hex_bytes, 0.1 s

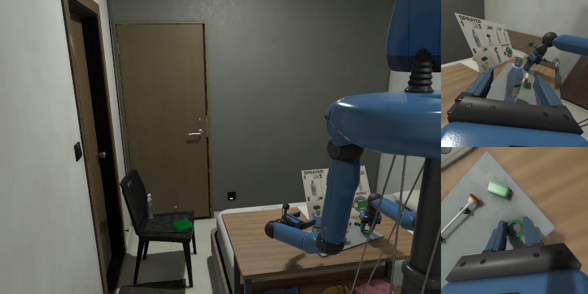R 770 905 1535, 5 93 37, 99 0 -14, 36. L 401 764 1412, 81 7 58, 58 0 -82, 85. Base. Camera 1735, -1 27 96, 100 2 0

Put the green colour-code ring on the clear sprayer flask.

81F79971281B8027BEA5F800800800800800800188800800800
